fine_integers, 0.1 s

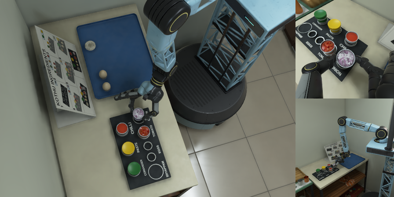R 667 105 86, 64 22 -74, 33 -94 1, 47, tips 0 -34 176, 30 126 156, 0 37 179, -30 126 155. Camera 1029 518 1702, -25 -26 -93, -81 59 6
66665,10470,8567,-27881,-4770,-10788,4693,0,-3351,17588,3034,12589,15557,0,3673,17850,-3034,12607,15534

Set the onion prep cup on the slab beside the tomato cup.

67042,10946,8325,-27768,-4882,-10772,3222,0,-2737,17374,3034,12613,15534,0,2824,17721,-3034,12559,15598
